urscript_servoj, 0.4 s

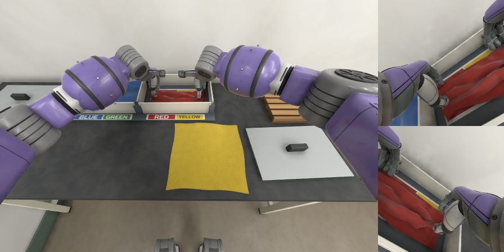R joints 103 20 -88 74 43 -62 63, 661 -40 47, 2 0 -100, 100 3 2, 40, tips 15 18 125, 21 73 125, 4 72 125, -12 69 122. L joints 88 31 -63 79 38 -65 44, 663 144 47, 1 0 -100, -100 2 -1, 35, tips 15 -22 124, 21 -70 125, 4 -73 125, -13 -68 122. Torso joints 401. Base. Head 0 54. Camera 169 0 471, 58 0 -81, 0 -100 0
servoj([1.7966, 0.3516, -1.5322, 1.2861, 0.7563, -1.0785, 1.0949]) # right
rq_move(149) # right
set_thumb([0.015, 0.018, 0.125]) # right
set_index([0.021, 0.073, 0.125]) # right
set_middle([0.004, 0.072, 0.125]) # right
set_ring([-0.012, 0.069, 0.122]) # right
servoj([1.5364, 0.5387, -1.0946, 1.3760, 0.6545, -1.1431, 0.7670]) # left
rq_move(163) # left
set_thumb([0.015, -0.022, 0.124]) # left
set_index([0.021, -0.070, 0.125]) # left
set_middle([0.004, -0.073, 0.125]) # left
set_ring([-0.013, -0.068, 0.122]) # left
set_torso([0.401])
set_base([0.000, 0.000, 0.0000])
set_head([0.0010, 0.9492])

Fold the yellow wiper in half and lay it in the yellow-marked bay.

servoj([1.8233, 0.3618, -1.5120, 1.3149, 0.7804, -1.1173, 1.0818]) # right
rq_move(68) # right
set_thumb([0.015, 0.004, 0.125]) # right
set_index([0.021, 0.090, 0.125]) # right
set_middle([0.004, 0.089, 0.125]) # right
set_ring([-0.012, 0.090, 0.122]) # right
servoj([1.5613, 0.5472, -1.0791, 1.4033, 0.6750, -1.1865, 0.7590]) # left
rq_move(47) # left
set_thumb([0.015, 0.000, 0.124]) # left
set_index([0.021, -0.094, 0.125]) # left
set_middle([0.004, -0.095, 0.125]) # left
set_ring([-0.012, -0.095, 0.122]) # left
